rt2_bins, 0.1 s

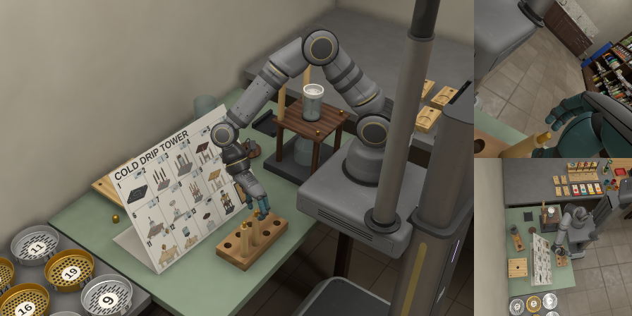R 223 300 155, -5 1 -100, -96 29 5, 34, tips 13 16 105, 20 62 105, 5 62 105. Base. Camera -425 1202 1237, 48 -61 -63, -79 -61 -1

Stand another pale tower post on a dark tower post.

0 128 128 123 128 128 128 148 128 128 128 128 128 128 128 128 128 128 128 128
